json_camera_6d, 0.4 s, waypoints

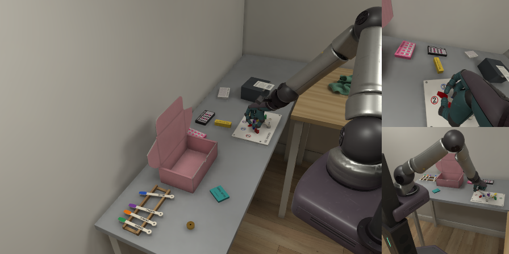R 258 -5 1311, -16 86 48, -47 -49 73, 3, tips 17 33 107, 19 57 108, 7 45 63, -11 43 56, -22 42 51. Base. Camera 840, -5 -80 -59
{"arm": {"position": [0.258, -0.005, 1.311], "rotation": [-0.867, 0.108, -0.487, -0.472, -0.494, 0.730], "gripper": 0.003, "thumb": [0.017, 0.033, 0.107], "index": [0.019, 0.057, 0.108], "middle": [0.007, 0.045, 0.063], "ring": [-0.011, 0.043, 0.056], "little": [-0.022, 0.042, 0.051]}, "base": [0.000, 0.000, 0.000]}

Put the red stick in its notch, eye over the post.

{"arm": {"position": [0.259, -0.001, 1.313], "rotation": [-0.867, 0.107, -0.486, -0.470, -0.495, 0.730], "gripper": 0.000, "thumb": [0.018, 0.037, 0.104], "index": [0.019, 0.053, 0.106], "middle": [0.007, 0.044, 0.063], "ring": [-0.010, 0.042, 0.056], "little": [-0.022, 0.042, 0.051]}, "base": [0.000, 0.000, 0.000]}
